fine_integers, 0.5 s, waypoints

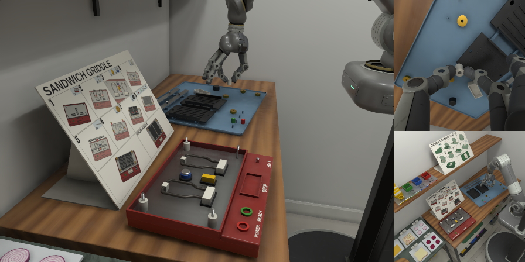R 541 -215 988, 4 -1 -100, 90 44 3, 12, tips 0 -18 176, 30 95 176, 0 17 178, -30 95 176. Base. Camera 403 980 1301, 20 -89 -42, -97 -23 3
54074,-21474,98752,16372,26300,217,1209,0,-1811,17588,3034,9451,17636,0,1729,17781,-3034,9518,17602,0,0,0

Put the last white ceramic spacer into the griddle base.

51466,-7760,98736,8712,30103,262,9,0,-735,17151,3034,9442,17644,0,-27,17064,-3034,9549,17588,-4,1,0
